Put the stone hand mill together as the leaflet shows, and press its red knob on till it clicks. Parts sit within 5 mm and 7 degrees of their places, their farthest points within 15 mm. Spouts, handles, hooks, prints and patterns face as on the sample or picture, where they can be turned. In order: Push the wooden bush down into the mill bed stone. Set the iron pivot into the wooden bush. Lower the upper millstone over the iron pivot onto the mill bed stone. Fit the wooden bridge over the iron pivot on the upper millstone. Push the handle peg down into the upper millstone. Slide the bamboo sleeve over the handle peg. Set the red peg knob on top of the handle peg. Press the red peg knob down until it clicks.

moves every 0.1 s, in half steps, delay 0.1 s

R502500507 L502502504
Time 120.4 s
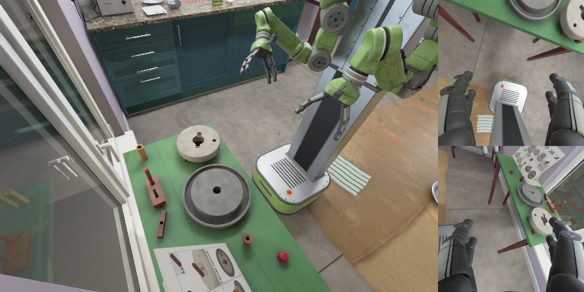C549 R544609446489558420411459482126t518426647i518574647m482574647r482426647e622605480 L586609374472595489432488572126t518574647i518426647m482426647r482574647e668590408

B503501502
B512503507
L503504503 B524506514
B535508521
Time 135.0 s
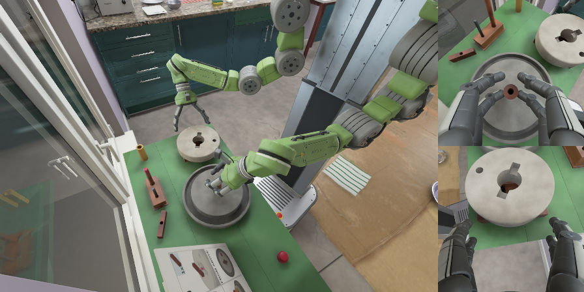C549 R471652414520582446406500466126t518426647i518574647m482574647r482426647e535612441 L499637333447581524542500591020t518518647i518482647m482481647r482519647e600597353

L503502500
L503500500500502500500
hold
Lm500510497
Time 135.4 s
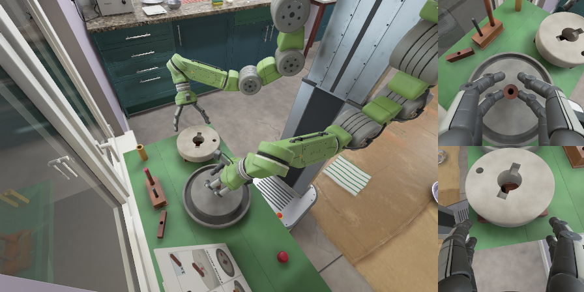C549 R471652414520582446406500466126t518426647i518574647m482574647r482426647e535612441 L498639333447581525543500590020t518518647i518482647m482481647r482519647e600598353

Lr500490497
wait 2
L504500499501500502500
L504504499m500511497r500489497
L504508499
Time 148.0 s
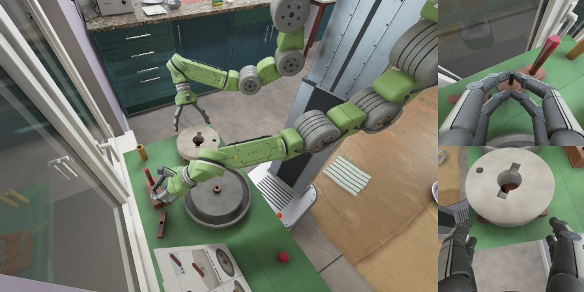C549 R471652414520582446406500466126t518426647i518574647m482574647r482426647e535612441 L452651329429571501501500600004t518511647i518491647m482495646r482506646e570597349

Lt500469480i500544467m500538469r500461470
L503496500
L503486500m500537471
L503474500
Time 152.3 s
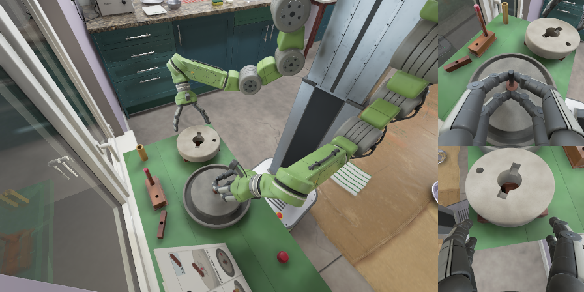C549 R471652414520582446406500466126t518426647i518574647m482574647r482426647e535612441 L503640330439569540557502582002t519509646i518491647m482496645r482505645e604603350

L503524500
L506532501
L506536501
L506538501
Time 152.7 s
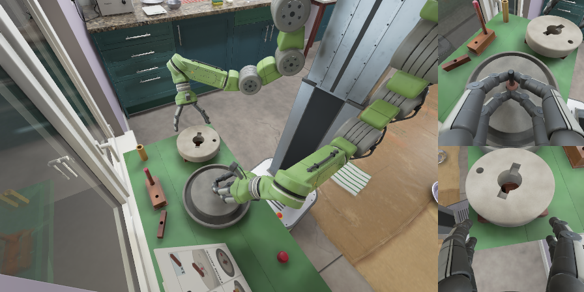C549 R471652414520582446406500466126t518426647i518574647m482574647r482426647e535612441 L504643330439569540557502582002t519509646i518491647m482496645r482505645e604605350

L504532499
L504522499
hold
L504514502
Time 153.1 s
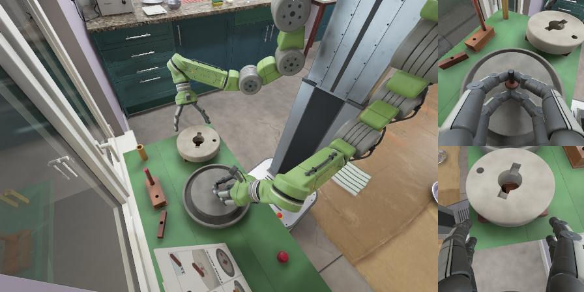C549 R472652414519582446406500466126t518426647i518574647m482574647r482426647e535612441 L503646330439568540557503582002t520509646i518491646m482496645r482505645e604605350

L504510502
L504506502
L504502502
hold
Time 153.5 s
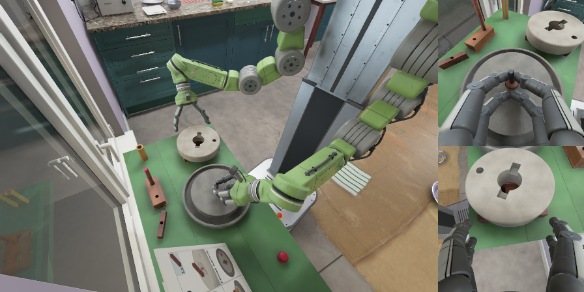C549 R471652413520582446406500466126t518426647i518574647m482574647r482426647e535612441 L503646330439569540557502582002t519509646i518491647m482496645r482505645e604605350

hold
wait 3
L503500500t500484492i500525487m500521488r500478488
L503498500t501500500i500501500m500501500r500499500
Lt500501500i500499500m500499500r500501500
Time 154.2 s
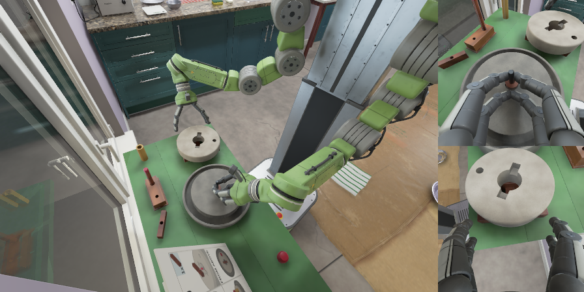C549 R471652413520582446406500466126t518426647i518574647m482574647r482426647e535612441 L504645330440569540557502582003t519510646i518491647m482495645r482505645e604605350

Lt500501500i500499500r500501500
Lt500501499i500499499m500499499r500501499
L503498500t500502499i500498499m500498499r500502499
L506488498t499509500i500491499m500489500r500510500
L510474497t499514501i500485500m500483501r500516501
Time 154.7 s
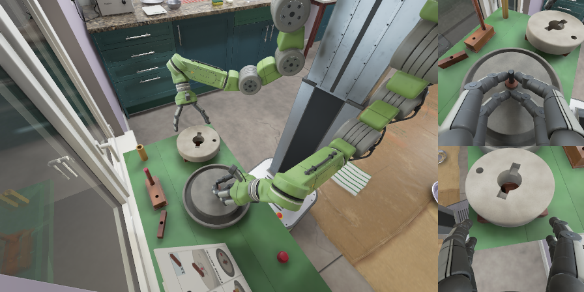C549 R471652413520582446406500466126t518426647i518574647m482574647r482426647e535612441 L504645330440569540557502582010t519513646i518487647m482492645r482509645e604604350

L515454493t499517501i500483500m500479501r500520501
L515438493500502500500t500517500i500483500m500480501r500520501
L503426508499510498500t500518500i500483500m500480500r500520500
L489428529496518495500t500518500i500482500m500481500r500519500
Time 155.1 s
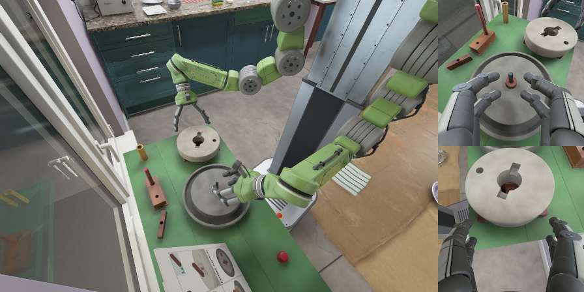C549 R471652413520582446406500466126t518426647i518574647m482574647r482426647e535612441 L506637329440569540557502582046t518532647i518470647m482472646r482528647e605602350

L477452548494526495500t500518500i500482500m500481500r500519500
L471478560492532493500t500517500i500482500m500481500r500519500
L467492566491534492500t500515500i500482500m500482500r500518500
L467496566492534493500t500518500i500482500m500482500r500518500
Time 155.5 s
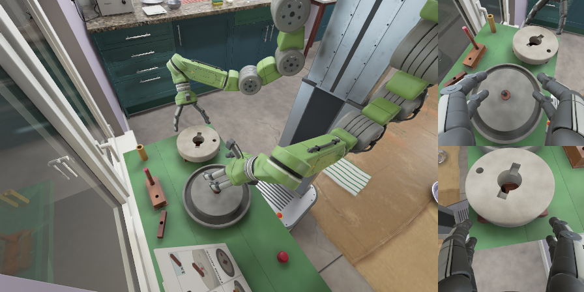C549 R471652413520582446406500466126t518426647i518574647m482574647r482426647e535612441 L501626340452574547573503569097t518558647i518445647m482445647r482555647e595595348

L468498567492534493500t500511500i500484499m500484499r500516499
L470502566492536493500t500507500m500490500
L470512566492536493500t500504500r500504500
L470530563492532493500t500502499
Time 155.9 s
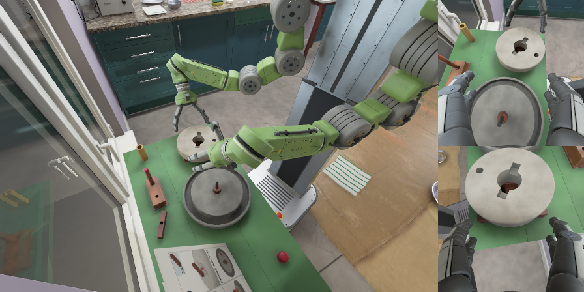C549 R471652413519582446406500466126t518426647i518574647m482574647r482426647e535612441 L495627352468579552586502550126t518572647i518427646m482427646r482573646e586591349

Re498498501 L478560544494522495500e456514508
L488584524496512498500
L499592511500506500500
L501580504
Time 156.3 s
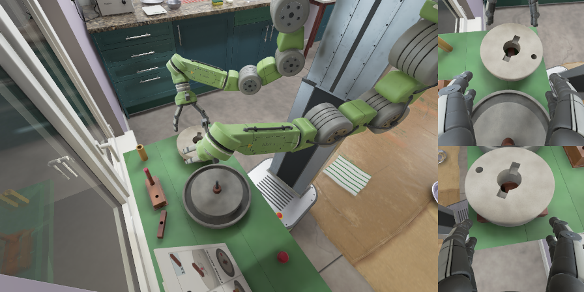C549 R471652414520582446406500466126t518426647i518574647m482574647r482426647e535612441 L490639362481582553594500534126t518574646i518426646m482426647r482574647e576593350

L501558504
L500532507
L500514507
hold
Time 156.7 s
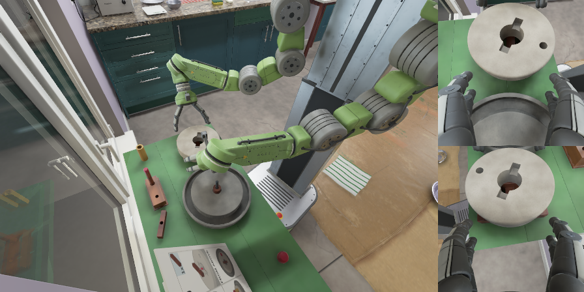C549 R471652413520582446406500466126t518426647i518574647m482574647r482426647e535612441 L489652364481582554594500533126t518574646i518426646m482426647r482574647e576598351

hold
hold
hold
hold
R507508492 L500508507
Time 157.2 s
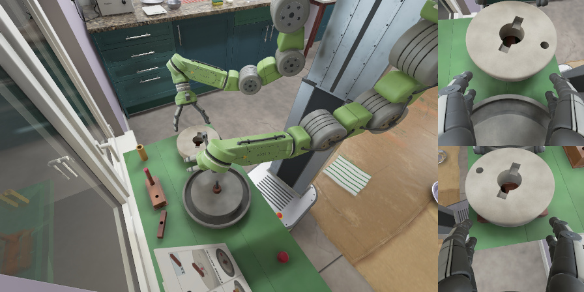C549 R471652414520582446406500466126t518426647i518574647m482574647r482426647e535612441 L489653364481582554594500533126t518574646i518426646m482426647r482574647e576598351

R511518484e509504495 L498516514
R513518477 L495518519500498500500
R513512475500502500500 L493512523
R514506472 L494506528
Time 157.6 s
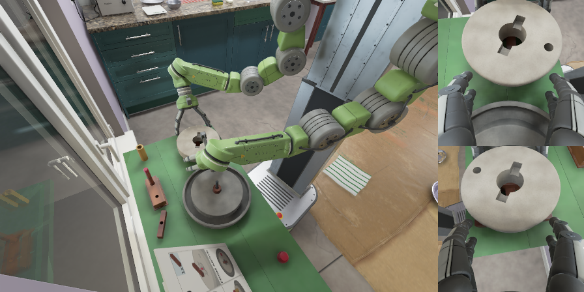C549 R473655410520582446406500466126t518426647i518574647m482574647r482426647e537613440 L488656367481582554594500534126t518574646i518426646m482426647r482574647e575598352

R513500467 L492498532
R514498466 L490498533t500500501
R516498465 L488498534
R512498473t503505502i500493503 L494496528t502494503i500506503
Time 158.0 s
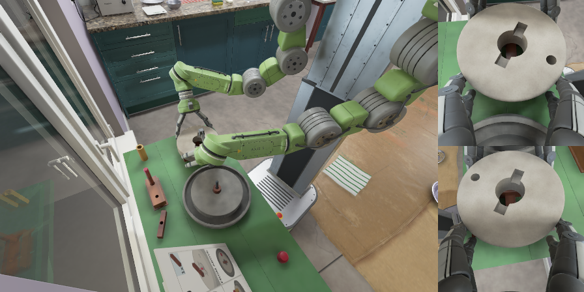C549 R475656404519582447406500466126t516421644i518582643m482574647r482425646e540614439 L486657373481583553594500534126t516581643i518419643m482426647r482574647e574598354

Rt503507503i500489505 Lt503490504i500510505
R508496484t504509504i500486506 L498492517t504488505i500513506
R508494484t504510505i500485507r500503502 L495490516t504487506i500515508
R508490484t504511505i500483507 L495486516t504486506i500518508
R508486484t505513505i500481508r500504502 L497480515t505484506i500520508
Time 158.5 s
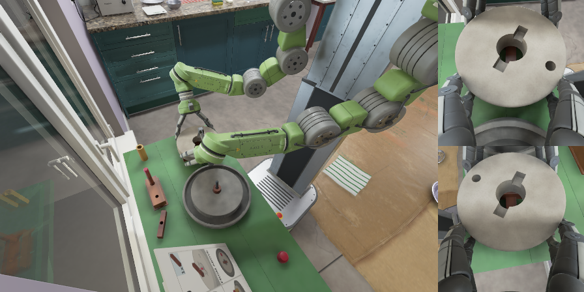C549 R475656404519582447406500466126t516420644i518583642m482574647r482424646e540614439 L486656374481582553594499534126t515581644i518416642m482426647r482574647e574598355

R508482484t505513505i500479508 L495476516t505483506i500522509
R508478484t506515505i500477509r500501500 L495470516t506482507i500524509
R508480484t506516505i500475509r500499499 L496470518t506481507i500526510
R508482484t506517505i500473509 L496472518t507480507i500528510
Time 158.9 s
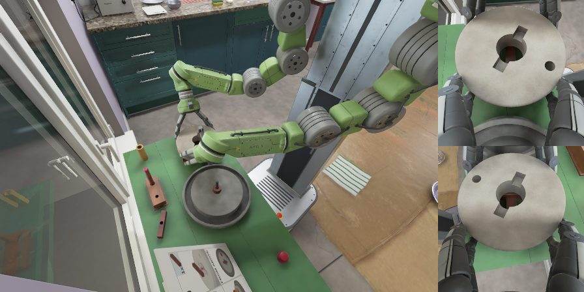C549 R475654404519582447406501467126t516421645i518583643m482574647r482428648e540613439 L486655373481583553594499534126t515580644i518416642m482426647r482574647e574597355

R508484484t507518505i500472509 Lt507478507i500530510
Rt507519506i500470510 Lt507477507i500532510
R508492484t507521506i500469510 Lt508475507i500534510
Rt508522507i500467510 Lt508474507i500536510
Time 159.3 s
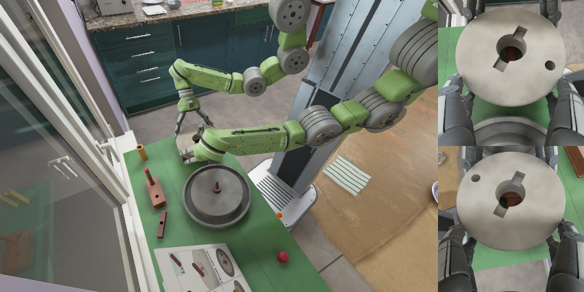C549 R475653404519582447406501466126t516420644i518582643m482574647r482426647e540612439 L486653373482583553594499534126t516581644i518417642m482426647r482574647e574597355

Rt508523507i500465510 L495484519t508472508i500537511
R507484482t508524507i500464510 L495478519t508471508i500539511
R508476481t507526507i500462510 L495470516t507470508i500541511
R511464471497500500500t507527508i500461510 L497460510502496503500t507470508i500543511
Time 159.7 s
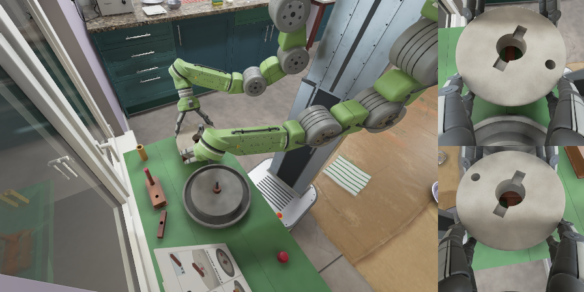C549 R475652404520582447406501466126t518420644i518582643m482574647r482426647e540612439 L486652373482583553594499533126t518581644i518417643m482426647r482574647e574597355

R514456459497496500500t507529508i500459510 L504452499502492503500t507469508i500545511
R518446441497492500500i500458510 L511444481502488503500i500546510
R523442425497490500500t507530508i500456510e492468483 L518442468502486503500t507468508i500548510e524500492
R523440415497488500500t507531508i500454510e496482488 L522436460502484503500t507467509i500549510e527496489
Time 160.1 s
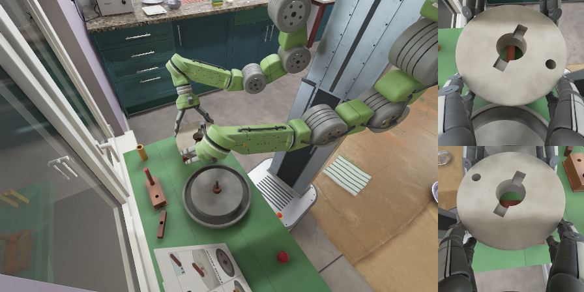C549 R476644398523583448408501461126t518420644i518582643m482574647r482426647e539608438 L489645367480583552593499538126t518581644i518418643m482426647r482574647e577595353

R526440409497486500500i500453510 L526436455502482503500t507466509i500550510
R527444406497486500500t507532508i500451510 L526440452502482503500i500551510
R529448402496486498500t507533508i500450510 L525446451502480503500t507465509i500552510
R530456398496484498500t507534509i500450510 L527454446500480503500t507464509
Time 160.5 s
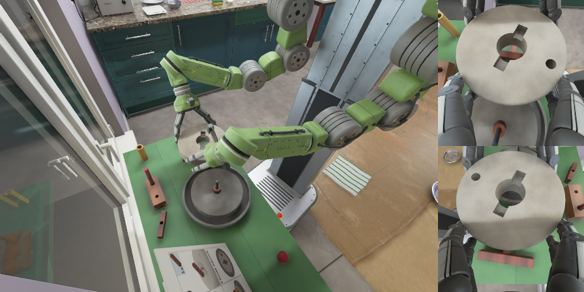C549 R480634382528583452413501451126t518420644i518581643m482574647r482426647e535603433 L496635354473583550588500548126t519581643i518418643m482426647r482574647e584594350

R532464397496484498500t507535509i500449510 L527462444500480503500
R534476393496484498500 L529474442502478503500t506463510
R536484392496484498500t507536509 L531482441502478503500t506462510
R537488394497484500500 L528488441501480504500t506461510
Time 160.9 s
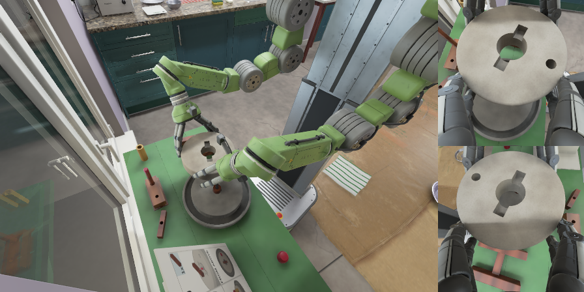C549 R484630364535583456421501439126t518420644i518581644m482574647r482426647e530599426 L503631338467583545580499560126t519581644i518418643m482426647r482574647e590593347

R536494399497484500500t507537508 L525494443501480504500
R533510412496488498500 L519508455500482503500
R529526430496492498500 L511524471500486503500
R526538455 L501536492
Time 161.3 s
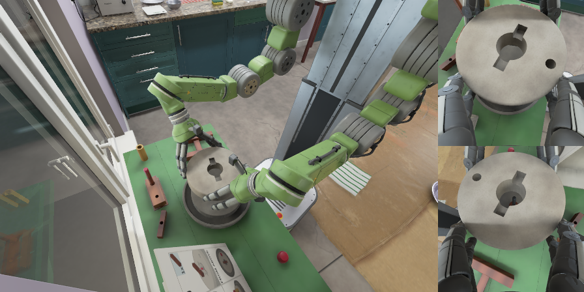C549 R487633348540583461429502430126t518421645i518582643m482574647r482426647e525598416 L510633324462583541573499569126t519581644i518418643m482426647r482574647e595594344

R521542474494500499500t507537508 L493542508
R518542484 L489540516499496506500
R516536485i500448510 L488534517t505461509
R516524485 L487522515
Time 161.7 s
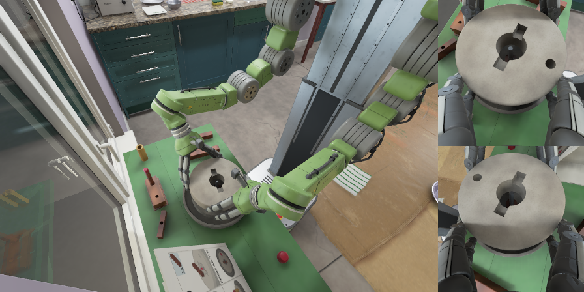C549 R488644345541582461430501428126t519421645i518582643m482574647r482426647e525604415 L512646322461583540571500570126t519581644i518418643m482426647r482574647e597599344

R516512485 L487508515
L487498515
R516492485t506538508
L487488515500498503500
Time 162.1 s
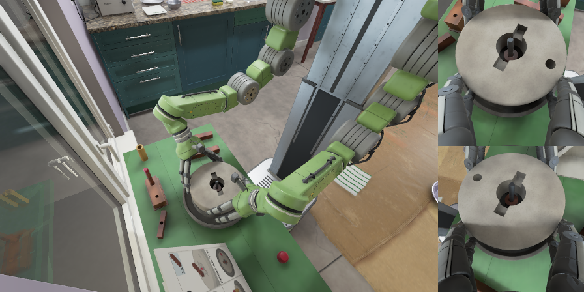C549 R488647345541582461430501429126t519421645i518582643m482574647r482426647e525605415 L512649322461583540571500570126t518580644i518418643m482426647r482574647e598600344

hold
hold
R515494483t502519506i500473509m500493503r500507503 L485490514t502480506i500527509m500507502r500493502
R517496482t500524507i500465510m500475506r500525506 L488492514t500475507i500536510m500525506r500475506
R518500484t501534508i500450510m500458506r500542506 L488496514t501465508i500551510m500542505r500458505
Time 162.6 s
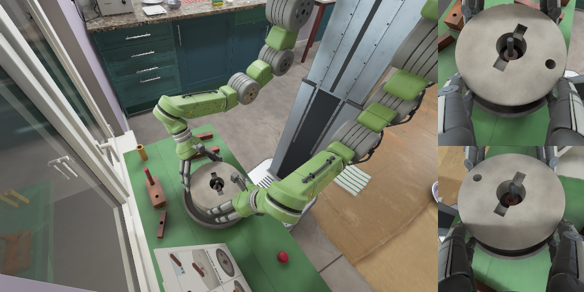C549 R488648345541582461430501429126t518421645i518582643m482572647r482427647e525605415 L512649322461583540571500570126t518581644i518417643m482428647r482572647e597600344

R517502487t502538508i500443509m500457502r500543502 L490500513t502462508i500556510m500542502r500459502
R516506488t503536507i500446509m500464500r500533500 L491504515t503464508i500554510m500535501r500465501e493512500
R516510488499500498500t503534507i500448509m500467501r500531500e504494495 L488508514t503466508i500551511m500532502r500468502e494514499
R516510488t504533507i500449510m500469501r500528501 L488508514t503468508i500549511m500529502r500471502
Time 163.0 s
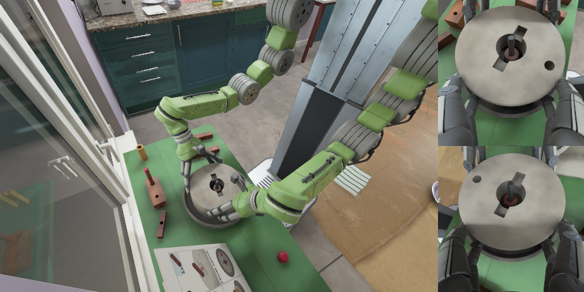C549 R488649344540583460429500430126t514422645i518582643m482559651r482444651e526605415 L512650322460583539570500571126t515579644i518417642m482440651r482560650e597602344

Rt504531507i500452510m500472502r500526501 Lt503469508i500547511m500527503r500473503
Rt504529507i500455510m500475502r500522502 Lt503470508i500545511m500525503r500474503
Rt504527507i500458510m500478502r500519502 Lt503471508i500544511m500524503r500476503
Rt502519506i500470509m500485502r500514502 L490504513t502479507i500533510m500518502r500482503
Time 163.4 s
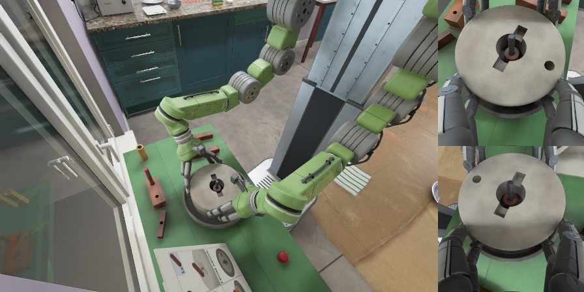C549 R488649344539583460429500430126t514422645i518582643m482559651r482443651e526604415 L512650321460583539570500571126t515579644i518417642m482440651r482561650e597602344

R508506497t501506503i500490505m500495501r500505501 L498502507t501493503i500511505m500506501r500494501
R498502507t500499500i500499500m500501500r500500501 L508500497t500499500i500500501m500499500r500500501
R488496517i500499500 L519494485t500499500i500501500r500500501
R479488526 L529488478i500501500r500499500
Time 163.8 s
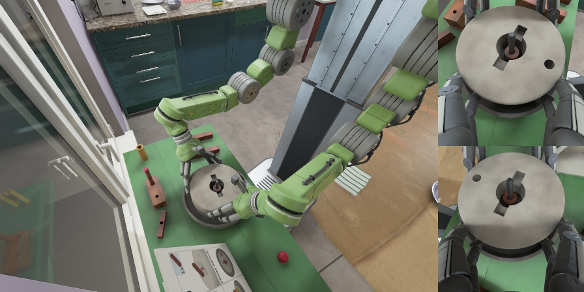C549 R488650345540582460429501430126t515421645i518582643m482560651r482442652e525605415 L512650321460582540571500571126t515579644i518416643m482440651r482561651e597602344

R478484530t501501501i500499501m500504500r500495499 L530484477t501499501i500502501m500496500r500504499
R479484526t502503501i500496502m500509498r500490497 L527486479t502498501i500504502m500492498r500508497
R487488515t503504501i500494503m500510497r500488496 L516490488t503497502i500506503m500490497r500510497
Rm500508497r500490497 Lt502497501i500506502m500492496r500508497
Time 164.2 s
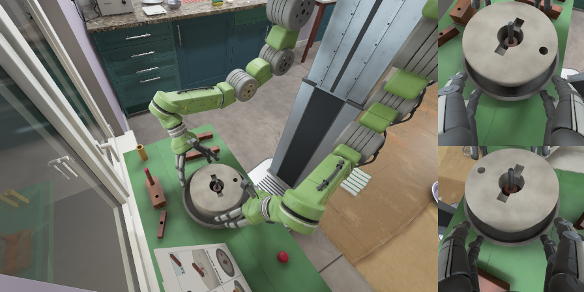C549 R483647351541582459429500430126t516424646i518578645m482567649r482434650e523603417 L518648316459582540571501571126t517577645i518421645m482433649r482568649e600601343

Ri500496502m500506498r500493498 Li500504502m500494498r500506498
Rm500504498r500495498 Li500503501m500496498
R501496502t501505501i500496501m500500499r500500499 L503498500t501496500i500505501m500501499r500499499
R499488506t501510501i500491500m500493499r500507499 L506490498t501490501i500510501m500508500r500492500
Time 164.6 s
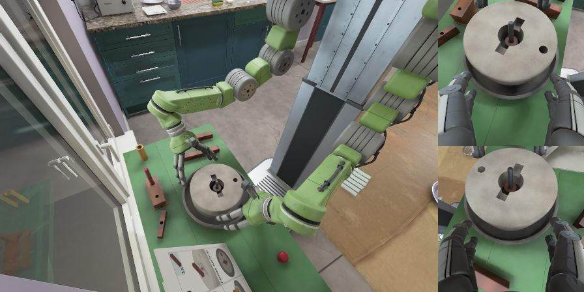C549 R483647351541582460429501430126t518426646i518574647m482572647r482428647e523602417 L518648316459582540571500571126t518574646i518427646m482428647r482572647e600601343

R496476508t501513500i500488500m500489499r500510499 L510480493500498500500t501487500i500512500m500511499r500489499
R495452506t500510499i500489499m500489499r500510499 L524478479500494500500t500489500i500511500m500511500r500489500
R491432502500502500500t500507500i500489500m500489500r500510500 L542482463500488500500t500493500i500511500m500511500r500489500
R480434480497512500500t500505500i500489500m500488500r500511500 L557494449501480502500t500495500i500511500m500512500r500489500
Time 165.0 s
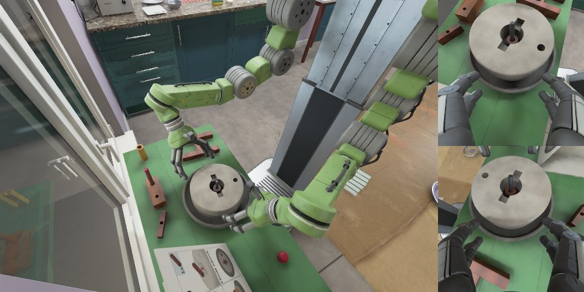C549 R481638352540582459428500430102t518441646i518559647m482559646r482441647e521598417 L523644311458582538567500574102t518559647i518441647m482442647r482558647e602600343

R466448453496522498500t500505500i500488500m500488500r500512500 L565504437501476502500t500496500i500511500m500511500r500489500
R456470436496530498500t500506500i500489500m500488500r500511500 L570510434500474500500t500494500i500511500m500511500r500489500
R451488429496534498500t500507500i500488500m500488500r500511500 L572512432500474500500t500493500i500504500m500504500r500496500
R449498431494536499500t500508500i500488500m500488500r500512500 L572512432500474500500t500491500i500504500m500504500r500496500
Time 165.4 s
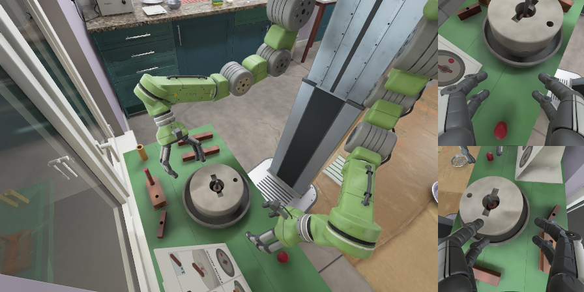C549 R472631339533580450416500445081t518448647i518545647m482544647r482455647e515594412 L537645297450581530552500585082t518552647i518453647m482454647r482546647e609601343

R450500432496536501500t500509500i500489500m500495500r500511500 L568512435500474500500t500491500i500504500m500503500r500497500
R456500433496538501500t500509500i500495500m500495500r500505500 L562512443500476500500t500496500i500513499m500513499r500487499
R461500436493538500500t500509500i500496500m500496500r500504500e493506478 L552514453500480500500t500502500i500501500m500502500r500498500
R468508442493538500500t500505500i500499500m500499500r500501500e500514480 L530514470500488500500t500499500i500499500e505508494
